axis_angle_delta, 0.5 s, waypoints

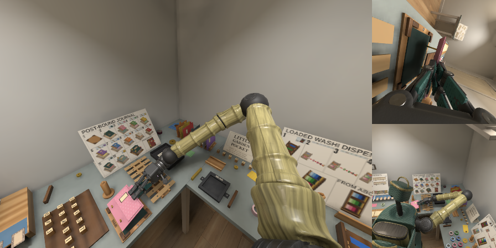R 530 -1 79, -33 89 -31, -11 29 95, 4. Base. Head -29 30. Camera 129 -44 633, 76 -42 -50, -49 -87 0

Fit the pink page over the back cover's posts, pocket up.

position: -0.1 0.0 -3.3; rotation: -0.12 0.46 -0.88 0.1; gripper: 0.0
base: 0.0 0.0 0.0
